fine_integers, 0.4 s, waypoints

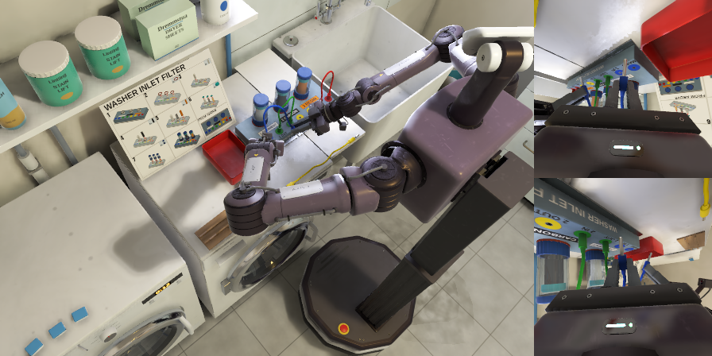R 504 38 110, 48 64 -60, -80 61 1, 13. L 516 161 112, 48 -47 -74, 70 72 0, 13. Base. Camera -102 756 1320, 36 -36 -86, -65 -76 5
50410,3825,11016,-9994,20242,5100,1306,51563,16090,11242,9160,22630,-3522,1286,0,0,0

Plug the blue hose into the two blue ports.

52759,7602,10705,-7443,18725,4895,0,53734,15803,10918,6215,21204,-3237,0,0,6,-4
